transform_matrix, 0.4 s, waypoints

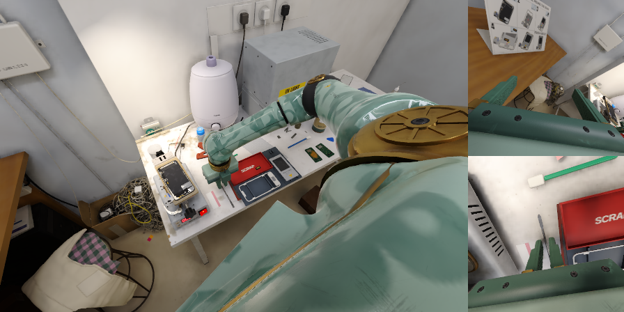R 397 -297 23, -1 0 -100, -30 -95 0, 13. L 239 457 247, 91 -6 -41, 10 -93 36, 110. Base. Head -46 51. Camera 105 -55 656, 43 -45 -78, -72 -69 0
right matrix: 0.954 -0.299 -0.008 0.397 -0.299 -0.954 -0.001 -0.297 -0.007 0.003 -1.000 0.023; gripper: 0.013
left matrix: 0.400 0.100 0.911 0.239 0.367 -0.928 -0.060 0.457 0.840 0.358 -0.408 0.247; gripper: 0.110
base: 0.000 0.000 0.000
head: -0.807 0.896

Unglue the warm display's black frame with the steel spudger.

right matrix: 0.952 -0.308 -0.008 0.398 -0.308 -0.952 -0.001 -0.297 -0.007 0.004 -1.000 0.011
left matrix: 0.399 0.099 0.911 0.239 0.367 -0.928 -0.060 0.457 0.840 0.358 -0.407 0.247
head: -0.806 0.896
